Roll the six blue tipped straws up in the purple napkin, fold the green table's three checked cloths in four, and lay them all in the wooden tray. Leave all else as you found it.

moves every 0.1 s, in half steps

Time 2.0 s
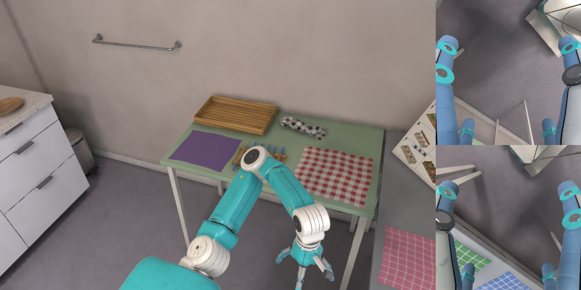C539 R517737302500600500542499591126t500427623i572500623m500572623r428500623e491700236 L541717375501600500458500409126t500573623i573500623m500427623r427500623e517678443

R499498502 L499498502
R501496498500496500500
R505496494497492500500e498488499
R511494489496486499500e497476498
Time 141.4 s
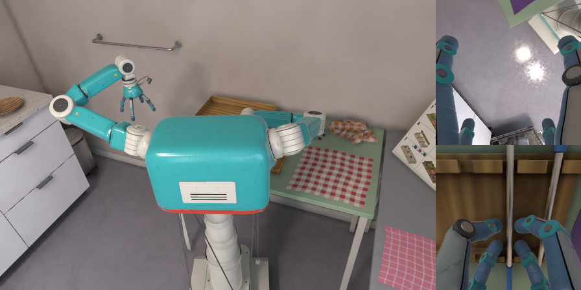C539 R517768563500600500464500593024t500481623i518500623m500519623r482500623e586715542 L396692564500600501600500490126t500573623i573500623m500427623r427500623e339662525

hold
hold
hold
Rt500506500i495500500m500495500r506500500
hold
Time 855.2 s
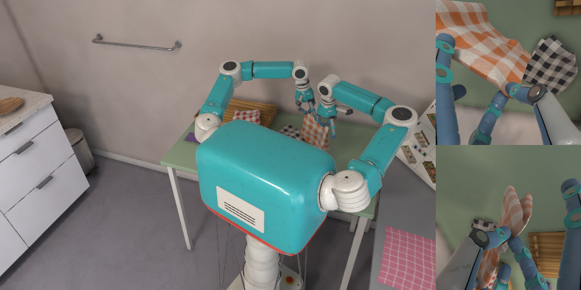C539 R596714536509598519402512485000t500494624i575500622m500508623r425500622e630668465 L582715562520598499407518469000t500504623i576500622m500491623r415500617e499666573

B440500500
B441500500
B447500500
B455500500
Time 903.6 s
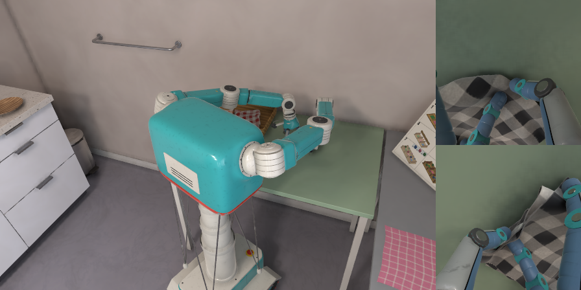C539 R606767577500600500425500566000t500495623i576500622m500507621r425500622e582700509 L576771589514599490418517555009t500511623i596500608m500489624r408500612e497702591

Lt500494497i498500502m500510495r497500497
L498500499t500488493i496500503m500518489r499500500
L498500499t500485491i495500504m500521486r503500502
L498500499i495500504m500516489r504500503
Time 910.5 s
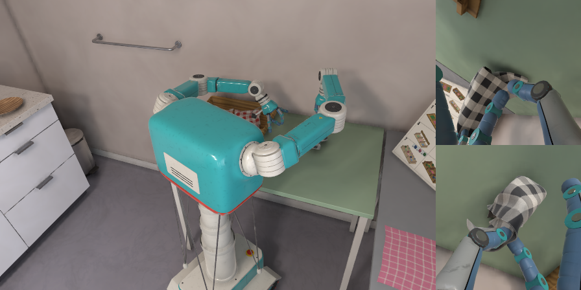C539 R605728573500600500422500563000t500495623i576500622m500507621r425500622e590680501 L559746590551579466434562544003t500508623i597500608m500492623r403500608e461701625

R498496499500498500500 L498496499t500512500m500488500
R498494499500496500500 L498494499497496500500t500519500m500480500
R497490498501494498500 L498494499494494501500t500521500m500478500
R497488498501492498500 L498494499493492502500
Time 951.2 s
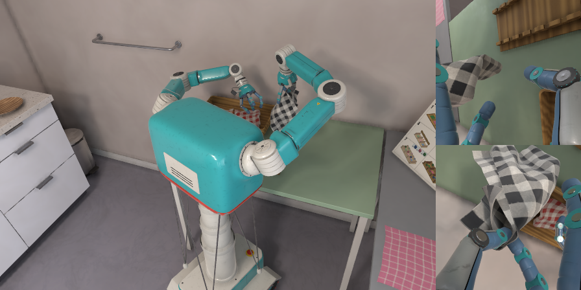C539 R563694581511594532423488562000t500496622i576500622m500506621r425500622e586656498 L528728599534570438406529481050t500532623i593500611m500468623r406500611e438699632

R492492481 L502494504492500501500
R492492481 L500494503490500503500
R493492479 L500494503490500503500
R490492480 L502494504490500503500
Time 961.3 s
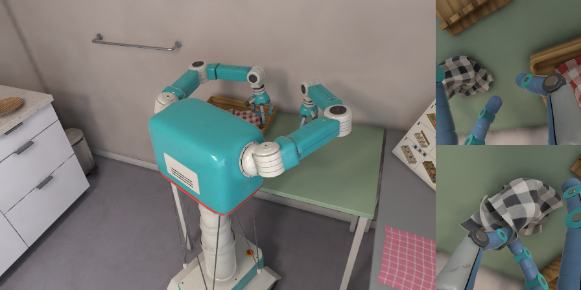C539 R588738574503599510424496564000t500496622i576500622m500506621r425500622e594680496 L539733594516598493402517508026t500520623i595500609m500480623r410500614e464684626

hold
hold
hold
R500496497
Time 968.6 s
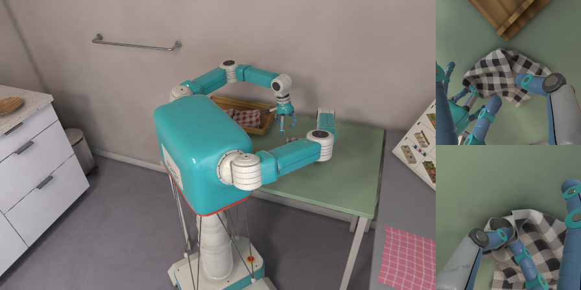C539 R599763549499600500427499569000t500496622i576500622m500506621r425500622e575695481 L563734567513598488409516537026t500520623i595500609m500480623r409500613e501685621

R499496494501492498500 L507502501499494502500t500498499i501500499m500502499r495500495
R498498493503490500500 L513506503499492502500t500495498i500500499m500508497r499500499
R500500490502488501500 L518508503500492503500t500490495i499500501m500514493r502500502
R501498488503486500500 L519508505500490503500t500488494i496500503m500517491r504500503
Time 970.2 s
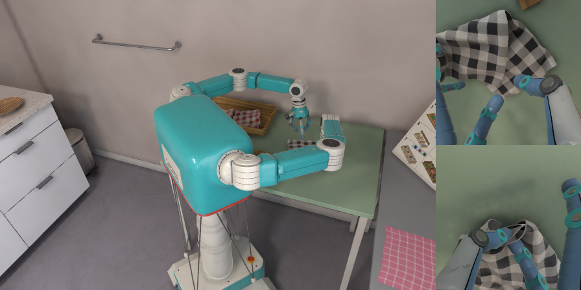C539 R601764541498600507406496533000t500496622i576500622m500506621r425500622e581696468 L581744571508599489401508508021t500517623i596500609m500483623r404500609e511690608

R501498486503486500500 L518520499499490504500
R501498488503486500500 L520522500499490504500
R500496490503484500500 L518522499500490503500
R501496488504484498500 L518520499500492503500
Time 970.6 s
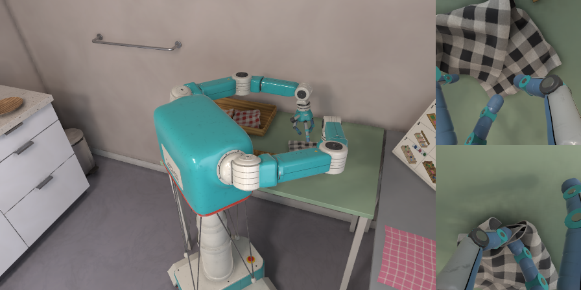C539 R601764538498600509403496522000t500496622i576500622m500506621r425500622e582696465 L585749571505599489400505500021t500517623i596500609m500483623r404500609e514693602

R500498487504486498500 L518520499500492503500
R500498487503488500500 L517518498500492503500
R500498490502490501500 L514514498500492503500
R499498494502492501500 L510510500500494503500
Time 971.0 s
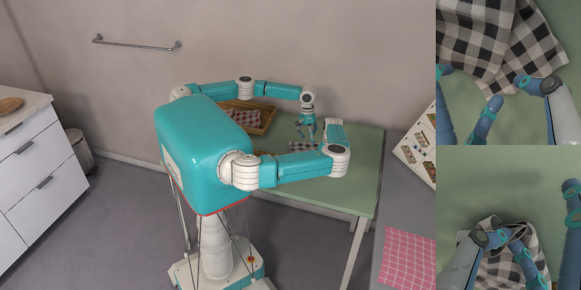C539 R601764536497599511401496513000t500496622i576500622m500506621r425500622e583697461 L589754571503599489400502494021t500517623i596500609m500483623r404500609e517695595

R499498494503494500500 L506506499
hold
R498496499
hold
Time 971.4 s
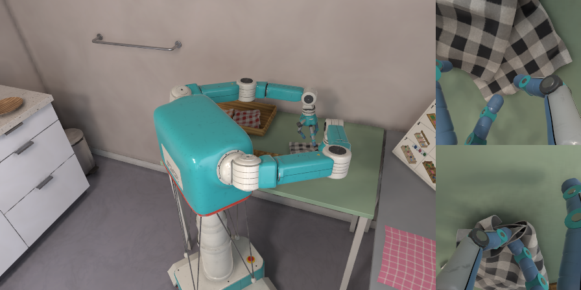C539 R601764535497599512401496510000t500496622i576500622m500506621r425500622e583697460 L590755571502599490400502493021t500517623i596500609m500483623r404500609e518695593

hold
hold
L501500496500498500500
L502502491500496500500
L503504487501496498500
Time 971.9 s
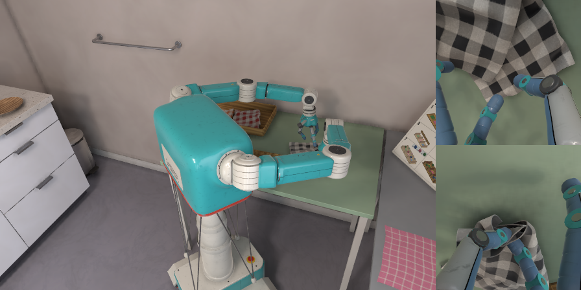C539 R601764535497599512401496510000t500496622i576500622m500506621r425500622e583697460 L590756570503599490400502491021t500517623i596500609m500483623r404500609e518696592

L505508484501494498500
L506512482500494500500
L506512482500494500500
L506514482500494500500
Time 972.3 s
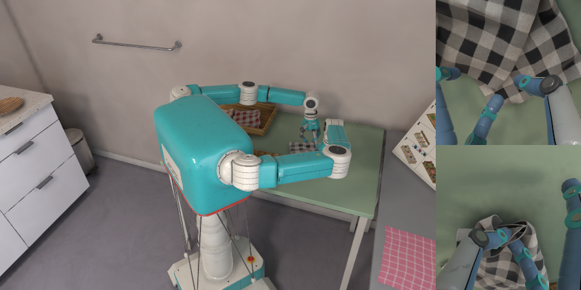C539 R601764535497599512401496510000t500496622i576500622m500506621r425500622e583697460 L592759567503599490401502487021t500517623i596500609m500483623r404500609e519697587

L504516485
L503516487
L501514488
L501512493
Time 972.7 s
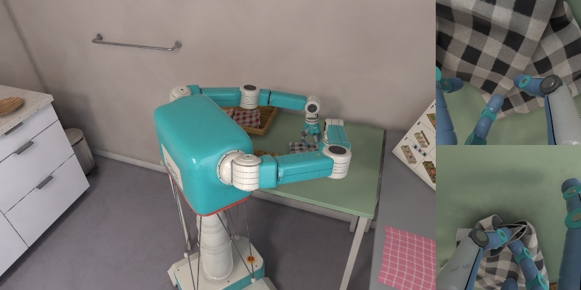C539 R601764535497599512401496510000t500496622i576500622m500506621r425500622e583697460 L593763564503599490401502486021t500517623i596500609m500483623r404500609e520699582

L499508494
hold
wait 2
R498496499
R498494499e502496501 L498494499e502500504
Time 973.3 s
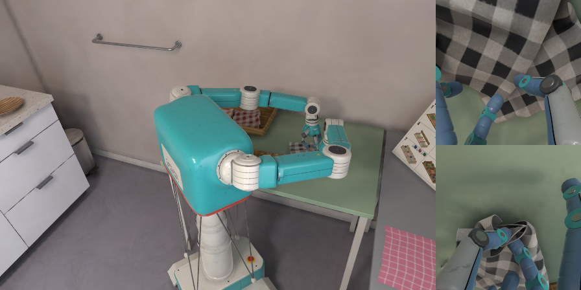C539 R601764535497599512401496510000t500496622i576500622m500506621r425500622e583697460 L593764563503599490401502486021t500517623i596500609m500483623r404500609e520700581

Re504500501 Le501504511
Re506510499 Le502512517
Re507516498 Le502518520
Re507516498 Le502518517
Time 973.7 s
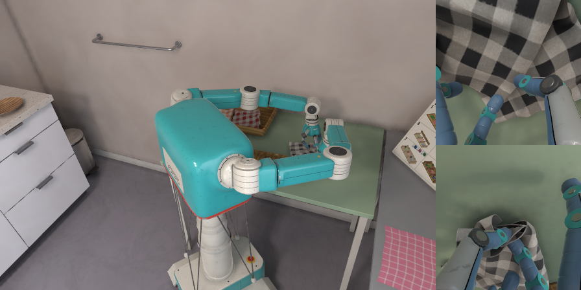C539 R601764535497599512401496510000t500496622i576500622m500506621r425500622e584698460 L593764563503599490401502486021t500517623i596500609m500483623r404500609e521702585

R498496499e505516496 Le502516514
Re506514499 L498498499e503514512
R498498499e503514500 Le501512508
R500498500e502508501 Le502508504
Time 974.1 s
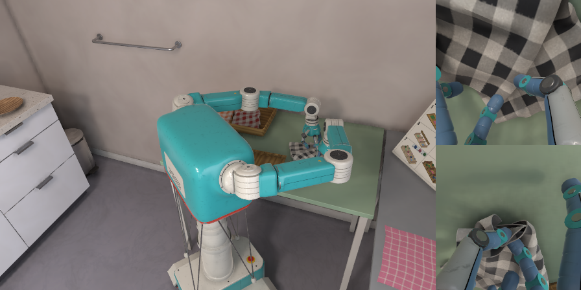C539 R601764535497599512401496510000t500496622i576500622m500506621r425500622e585702459 L593764563503599490401502486021t500517623i596500609m500483623r404500609e521705587

L497496500
hold
hold
hold
hold
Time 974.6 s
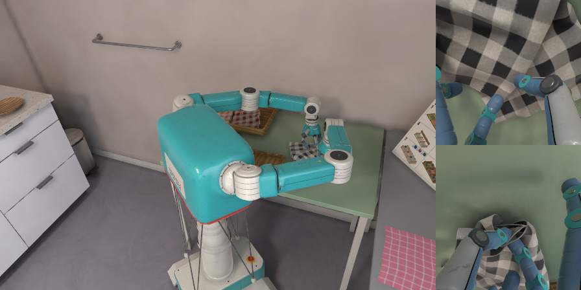C539 R601764536497599512401496510000t500496622i576500622m500506621r425500622e585702459 L593764563503599490401502486021t500517623i596500609m500483623r404500609e521705588

hold
R498496499502500501500 L500500497500502500500
R498496499504500501500 L501502498500506500500
R500494497507500501500 L501504498501508498500
R498494496507500501500 L501504496501508498500
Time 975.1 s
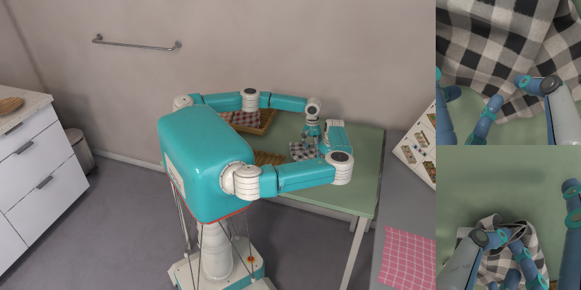C539 R601764536497599515401495510000t500496622i576500622m500506621r425500622e585702457 L593765563503599490401502489021t500517623i596500609m500483623r404500609e521706587

R497494498506500502500 L501504496500508500500
R498494499506500502500 L502504497500508500500
R498494499506500502500 L502504497501508498500
R498494499507500501500 L501506498501508498500
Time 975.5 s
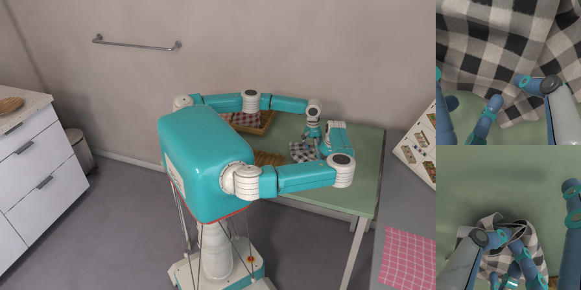C539 R601763535495598519401493510000t500496622i576500622m500506621r425500622e586702455 L594766563503599490400502495021t500517623i596500609m500483623r404500609e522706584

R500494497509500502500 L501506498500508500500
R500496497508500503500 L502504497500508500500
R498496499506500502500 L502502497501508498500
L500502497
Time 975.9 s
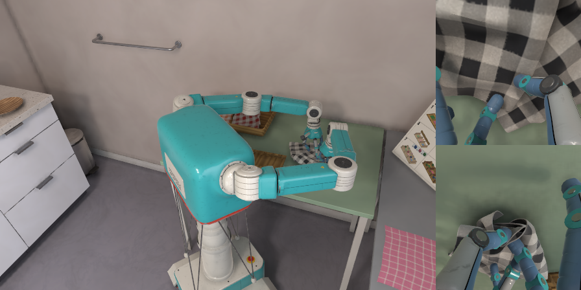C539 R602763535494597525401491510000t500496622i576500622m500506621r425500622e586703452 L595768562503599490400503502021t500517623i596500609m500483623r404500609e522707581

R498494499503500500500 L498502499500504500500
hold
hold
hold
hold
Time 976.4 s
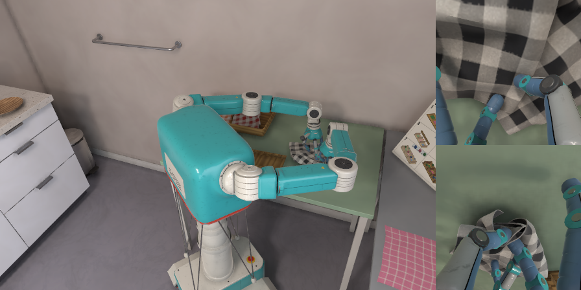C539 R602762535494596526401491510000t500496622i576500622m500506621r425500622e586703451 L595769562502599490400503504021t500517623i596500609m500483623r404500609e522708581

R498498499 L498498499
L498500499
L498504499
L498504499
L498502499
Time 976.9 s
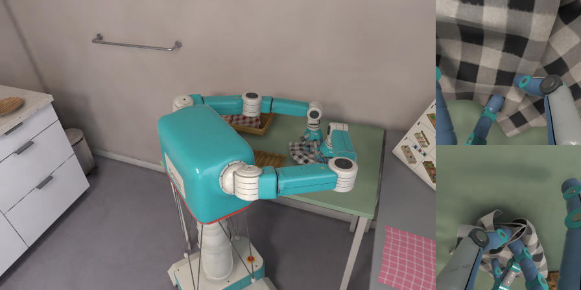C539 R601762535494596526401491510000t500496622i576500622m500506621r425500622e586703451 L595770562502599490400503504021t500517623i596500609m500483623r404500609e522708580

L498502499
L498502499
L498502499
L498502499
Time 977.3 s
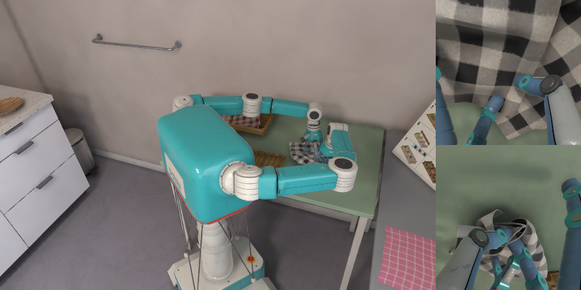C539 R601762535494596526401491510000t500496622i576500622m500506621r425500622e586703451 L595771562502599490400503504021t500517623i596500609m500483623r404500609e522709580

L498502499
L498502499
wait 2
Lt500495500m500505500
hold
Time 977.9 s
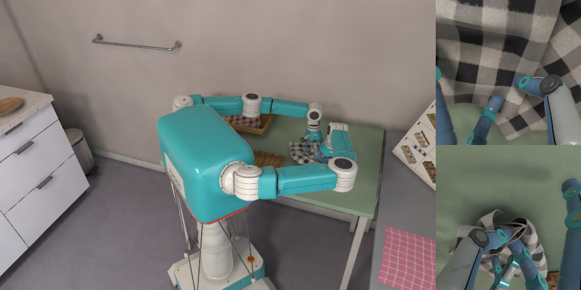C539 R601762535494596526401491510000t500496622i576500622m500506621r425500622e586704451 L595771562502599490400503504019t500516623i596500609m500484623r404500609e522709579

Lt500495500m500505500
Lt500495500m500505500
L498502499t500495500m500505500
Lt500494500m500506500
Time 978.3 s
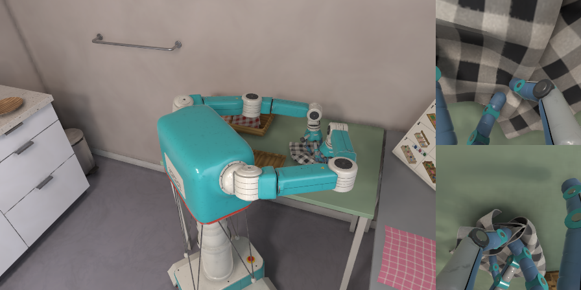C539 R601762535494596526401491510000t500496622i576500622m500506621r425500622e586704451 L595771562503599490400503504010t500511624i596500609m500487624r404500609e523709579

Lt500494499m500507499
Lt500494499m500501499
Lt500494500
Lt500494500
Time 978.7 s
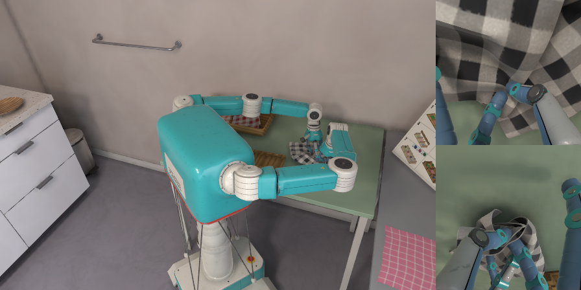C539 R601762535494596526401491510000t500496622i576500622m500506621r425500622e586704451 L595771562503599490400503504002t500505624i596500609m500489624r404500609e523709579

L497502500t500497498m500506498
Lt500492494i498500502m500515493r503500502
Lt500487490i495500504m500522487r505500504
L498500499t500486490m500522485r505500504
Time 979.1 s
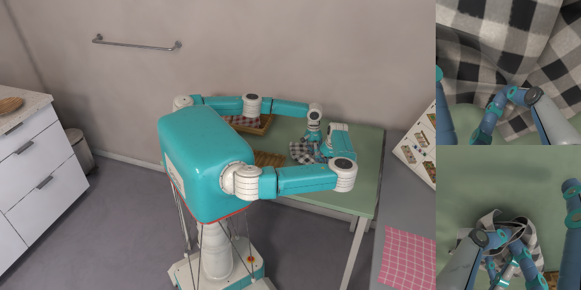C539 R601762535494596526401491510000t500496622i576500622m500506621r425500622e586704451 L595771562502599490400503504000t500501622i594500610m500493622r407500611e523709579

Li495500504r505500504
L498500499i495500504r505500504
L498502499i495500504r506500504
Li494500504r506500504
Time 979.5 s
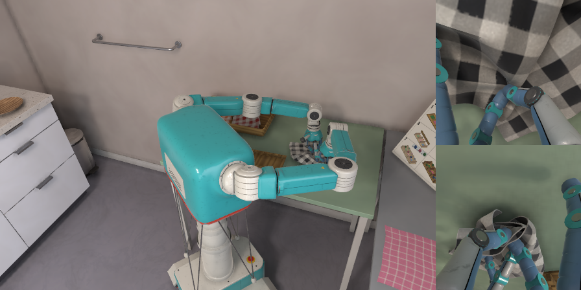C539 R601762535494596526401491510000t500496622i576500622m500506621r425500622e586703451 L595771562502599490400503504000t500501622i588500615m500493622r413500615e523709579

Lr506500504
Lr506500503
Li497500502r506500503
Li496500502
Lr506500503
hold
Li497500501
Lr505500503
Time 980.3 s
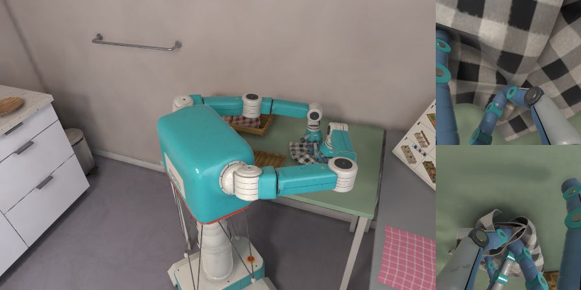C539 R601762535494596526401491510000t500496622i576500622m500506621r425500622e586704451 L595771562503600491400503504000t500501622i578500621m500493622r420500620e523709579

Li497500501
Li497500501
Lr504500502
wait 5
L498496499
L496492499497498500500
L496486499
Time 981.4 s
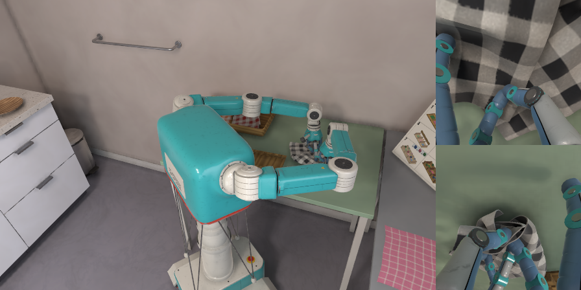C539 R602762535494596526401491510000t500496622i576500622m500506621r425500622e586704451 L595771562502600491400503503000t500501622i575500622m500493622r422500621e522709580

L494480501498498499500r503500501
L494474501500496500500
L494472501
L494472501497498500500
